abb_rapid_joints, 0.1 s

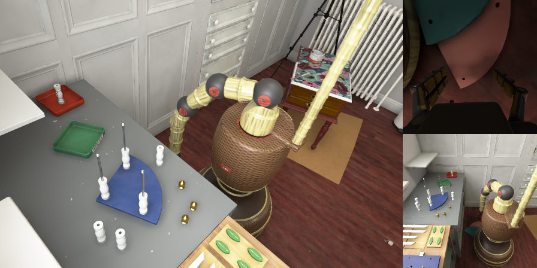R joints 71 103 30 47 -33 0 -84, 160 -381 38, 0 0 -100, 72 -70 0, 116. Torso joints 30. Base. Camera 994 368 1628, -59 -41 -70, -67 73 14
MoveAbsJ [70.9,102.6,30.1,46.5,-33.1,0.4,-83.7], vmax, fine, tool0;
g_MoveTo 116.0;
Set_torso [30.3];
Set_base [0.0,0.0,0.0];

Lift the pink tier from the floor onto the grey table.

MoveAbsJ [68.1,100.7,33.7,45.0,-32.9,0.4,-83.1], vmax, fine, tool0;
g_MoveTo 76.0;
